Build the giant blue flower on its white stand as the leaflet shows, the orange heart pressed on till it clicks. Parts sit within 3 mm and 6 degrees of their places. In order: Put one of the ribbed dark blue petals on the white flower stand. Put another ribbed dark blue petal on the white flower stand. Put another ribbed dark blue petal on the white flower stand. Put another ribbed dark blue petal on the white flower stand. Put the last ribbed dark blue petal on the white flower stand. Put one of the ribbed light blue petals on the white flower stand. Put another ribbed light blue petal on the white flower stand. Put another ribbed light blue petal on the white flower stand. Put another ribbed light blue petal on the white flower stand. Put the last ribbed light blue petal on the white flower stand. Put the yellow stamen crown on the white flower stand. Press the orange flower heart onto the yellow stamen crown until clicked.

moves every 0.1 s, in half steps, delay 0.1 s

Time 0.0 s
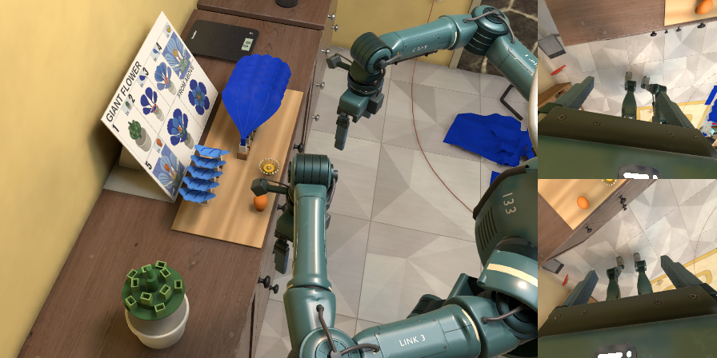C550 R558738481500600500556500583110e624692516 L524737404499600500556500583110e527693330

hold
B501501503
B505502511
B510504523
B515506534
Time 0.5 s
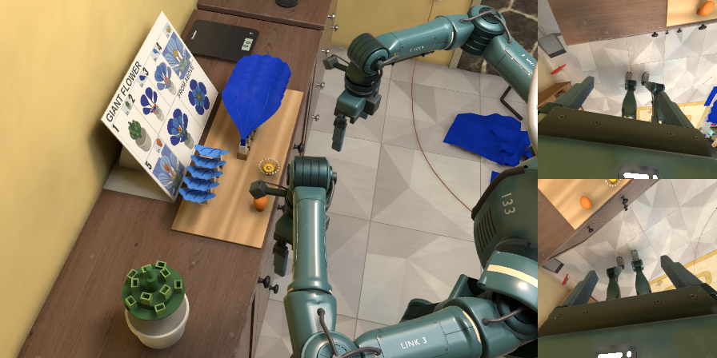C550 R555738480500600500554500584110e621692515 L523736402499600500555500584110e527693329

B519508544
B523511554
B527513562
B529513568
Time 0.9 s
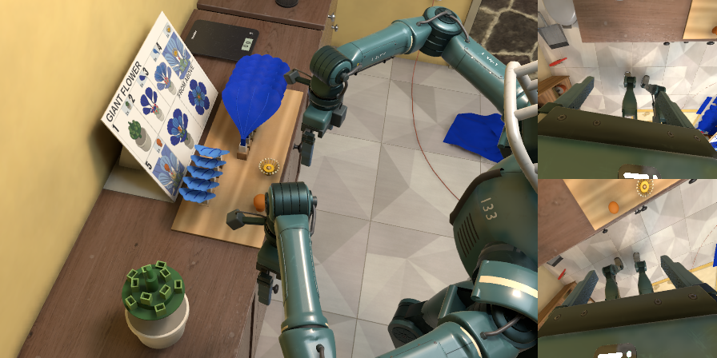C550 R534738468500600500542500591110e598692513 L514736387499600500542500591110e529693316

B531514574
B533516577
B534517579
B533516579
